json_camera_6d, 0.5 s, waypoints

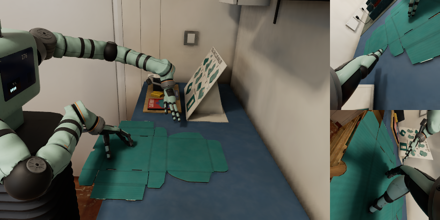R -163 144 890, 36 92 15, 61 -35 71, 81, tips 12 -11 103, 17 90 104, 4 89 106. L 16 17 1119, -7 87 49, -40 -47 79, 25, tips 47 -87 63, 22 -120 82, 3 -129 86. Base. Camera 1382, 2 -91 -42
{"right": {"position": [-0.163, 0.144, 0.890], "rotation": [-0.707, 0.164, 0.687, 0.608, -0.354, 0.711], "gripper": 0.081, "thumb": [0.012, -0.011, 0.103], "index": [0.017, 0.090, 0.104], "middle": [0.004, 0.089, 0.106]}, "left": {"position": [0.016, 0.017, 1.119], "rotation": [-0.914, 0.143, -0.381, -0.401, -0.471, 0.786], "gripper": 0.025, "thumb": [0.047, -0.087, 0.063], "index": [0.022, -0.120, 0.082], "middle": [0.003, -0.129, 0.086]}, "base": [0.000, 0.000, 0.000]}

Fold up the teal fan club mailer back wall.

{"right": {"position": [-0.167, 0.145, 0.890], "rotation": [-0.528, 0.358, 0.770, 0.571, -0.521, 0.634], "gripper": 0.081, "thumb": [0.014, -0.011, 0.103], "index": [0.018, 0.089, 0.104], "middle": [0.004, 0.090, 0.106]}, "left": {"position": [0.045, 0.046, 1.116], "rotation": [-0.966, 0.081, -0.245, -0.256, -0.445, 0.858], "gripper": 0.025, "thumb": [0.047, -0.087, 0.063], "index": [0.022, -0.120, 0.081], "middle": [0.003, -0.129, 0.086]}, "base": [0.000, 0.000, 0.000]}
